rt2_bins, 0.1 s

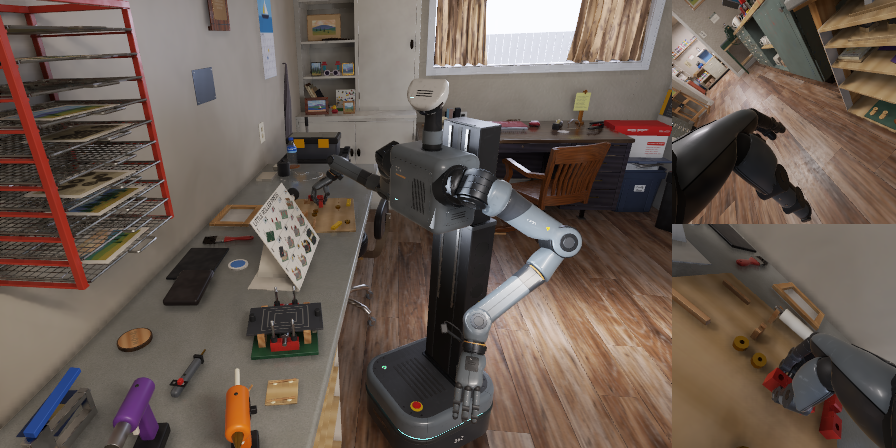R 123 -779 797, 2 -1 -100, 92 -39 2, 14, tips 17 32 123, 25 62 125, 6 62 124, -14 61 122. L 240 435 634, 0 0 -100, -71 -70 0, 96, tips 17 13 122, 29 -106 123, 6 -107 125, -18 -107 121. Base. Camera 902 1078 1568, -38 -83 -41, -90 43 -4

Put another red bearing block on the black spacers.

0 128 128 135 128 128 128 255 128 128 128 128 128 128 128 128 128 128 128 128 128 128 128 128 128 128 0 128 128 128 128 128 128 128 128 128 128 128 128 128 128 128
